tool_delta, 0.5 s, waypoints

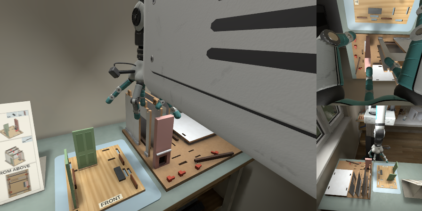R -30 192 466, -1 100 2, 35 -1 94, 84, tips 0 -56 147, 112 -36 129, 28 38 147, -27 38 147, -112 -37 129. Base. Camera 469, 2 36 93, 100 -5 0

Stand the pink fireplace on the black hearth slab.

R457550501502500412462t500520500i500500500m489485500r512483500l501500501 B500500500
